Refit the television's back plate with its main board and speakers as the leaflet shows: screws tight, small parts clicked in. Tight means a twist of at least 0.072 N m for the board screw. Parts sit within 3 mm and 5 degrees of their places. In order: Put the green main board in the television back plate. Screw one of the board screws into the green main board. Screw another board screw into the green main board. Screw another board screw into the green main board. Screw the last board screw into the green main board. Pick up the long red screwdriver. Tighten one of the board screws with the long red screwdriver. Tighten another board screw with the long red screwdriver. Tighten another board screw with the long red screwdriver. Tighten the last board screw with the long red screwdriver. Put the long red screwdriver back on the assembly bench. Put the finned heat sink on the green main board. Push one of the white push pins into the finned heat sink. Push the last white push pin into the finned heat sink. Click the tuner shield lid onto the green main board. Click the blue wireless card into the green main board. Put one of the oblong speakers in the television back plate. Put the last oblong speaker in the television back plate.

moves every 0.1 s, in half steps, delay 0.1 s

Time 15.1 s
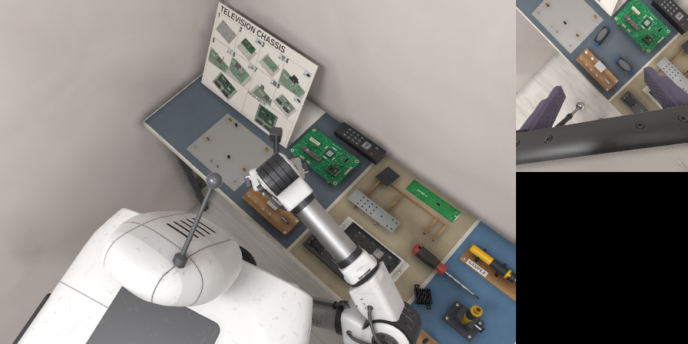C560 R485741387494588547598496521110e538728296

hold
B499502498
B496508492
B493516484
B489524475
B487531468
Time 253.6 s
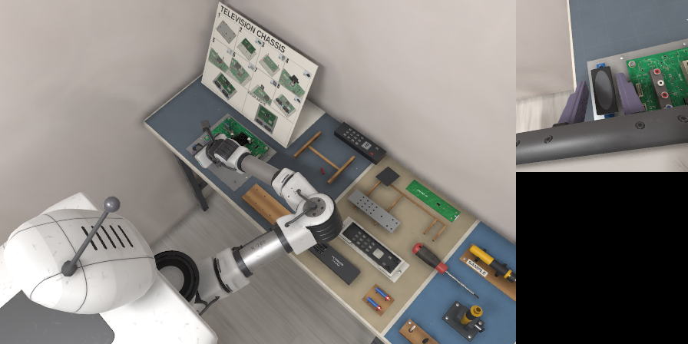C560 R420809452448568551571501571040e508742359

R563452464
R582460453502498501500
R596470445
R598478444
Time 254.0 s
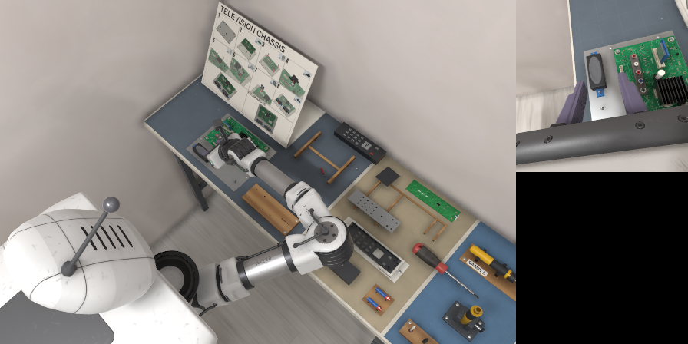C560 R433800444447568551571501571044e513740345

R598486444500498500500
R599492442502496501500
R600496443
R600500443501498503500
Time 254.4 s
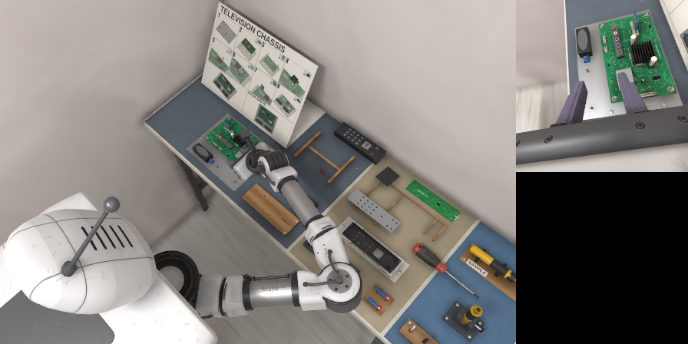C560 R453797433446567551569501572044e517750322

R598502444499498502500
R599504442
R599506442500498500500
R599508442502498501500
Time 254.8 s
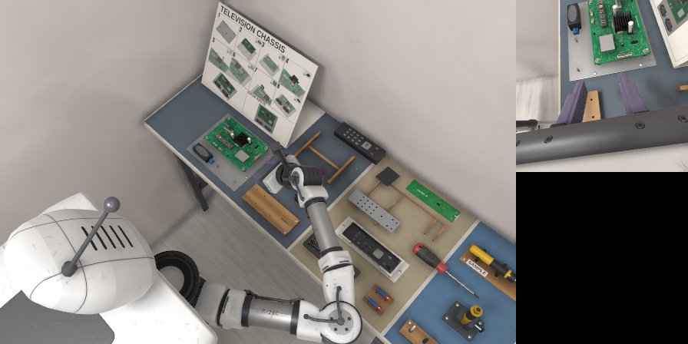C560 R472797421445566551568501573044e515759304

R598514444
R596518445500498500500
R586524450499498502500
R572530458
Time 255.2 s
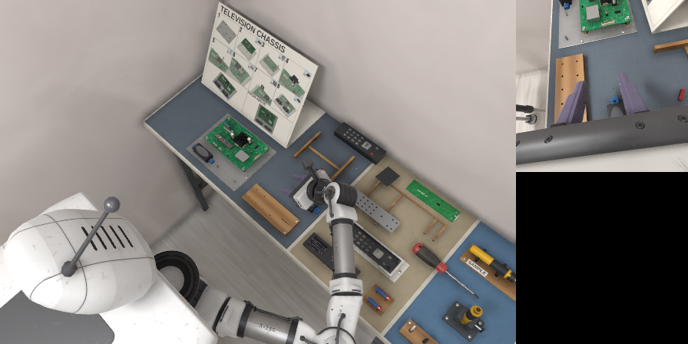C560 R492800410444565551567501574044e512766292

R546534472500498500500
R523534486
R508522495
hold
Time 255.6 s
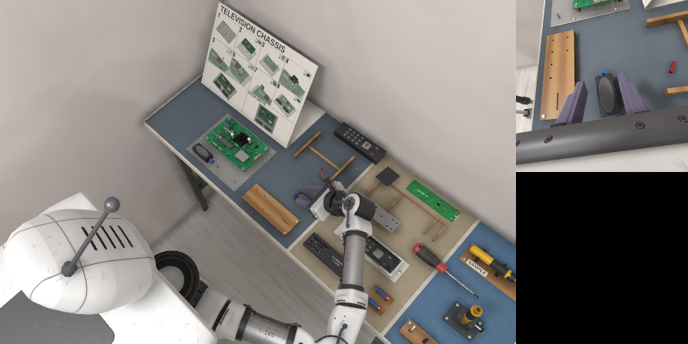C560 R500805405443564550567501575044e510771289

hold
hold
R500518500
R500536500
R500544500
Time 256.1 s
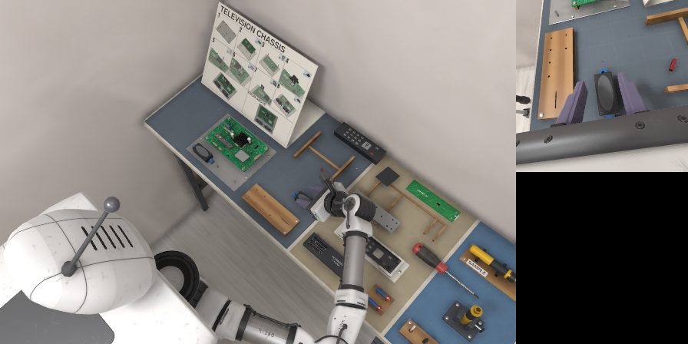C560 R500807405443565550567501575044e510771289

R500534500
R500520500
hold
hold
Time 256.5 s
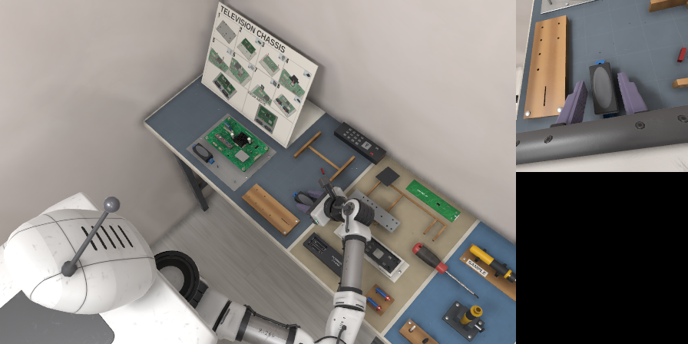C560 R500814405443565550567501575044e509775289

R500500500500500500460
R500500500500500500460
R500500500500500500460
hold
R500500500500500500463
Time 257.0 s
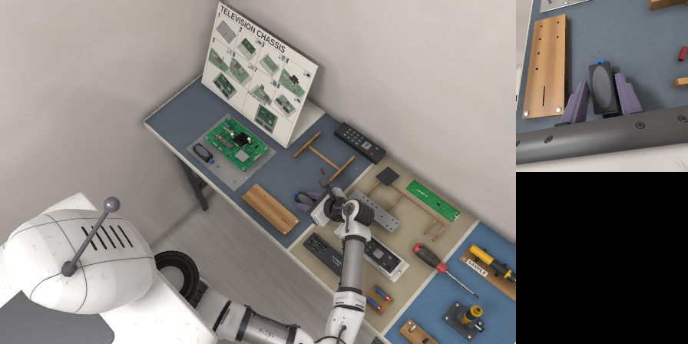C560 R500815405443565550567501575031e509775289

hold
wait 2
R490476505
R476452511
R456438521500502500500e510458506
